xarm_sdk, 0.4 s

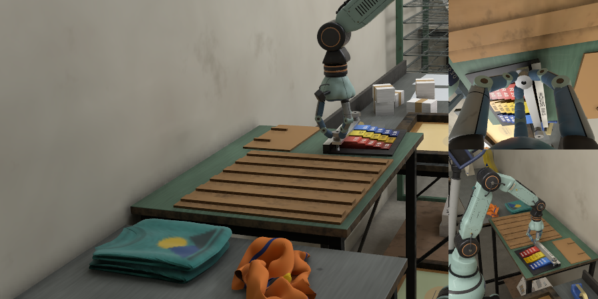R 395 31 57, -1 1 -100, 79 -62 -1, 22, tips 0 -18 146, 18 8 146, -18 1 144. Base. Camera -210 1828 559, 45 -85 -27, -89 -45 -7
arm.set_servo_cartesian([395.1, 30.8, 57.4, -179.3, 0.1, 51.7])
arm.set_gripper_position(129)
arm.move_thumb(0.0, -18.4, 145.7)
arm.move_index(17.9, 8.2, 146.3)
arm.move_middle(-18.3, 0.9, 144.3)
base.move(0.0, 0.0, 0.0)

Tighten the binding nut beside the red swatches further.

arm.set_servo_cartesian([395.8, 31.3, 57.8, -179.6, 0.3, 45.6])
arm.set_gripper_position(7)
arm.move_thumb(0.0, 7.5, 131.3)
arm.move_index(-16.1, -9.8, 121.8)
arm.move_middle(11.8, -6.5, 127.2)
base.move(0.0, 0.4, 0.1)
